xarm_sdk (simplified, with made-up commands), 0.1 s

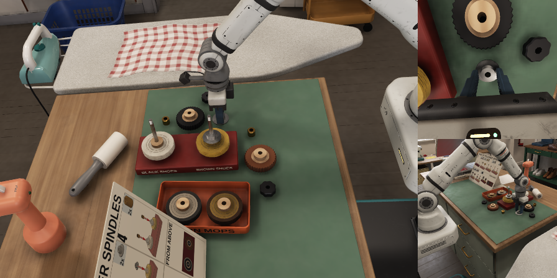R 625 -92 30, 1 -1 -100, 1 -100 1, 34. Base. Camera 542 739 903, 10 -64 -76, -99 -3 -10
arm.set_servo_cartesian([625.3, -91.9, 30.4, 179.6, -0.3, 0.3])
arm.set_gripper_position(261)
base.move(0.0, 0.0, 0.0)

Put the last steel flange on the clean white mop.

arm.set_servo_cartesian([625.5, -91.9, 31.2, 179.6, -0.3, 0.3])
arm.set_gripper_position(2)
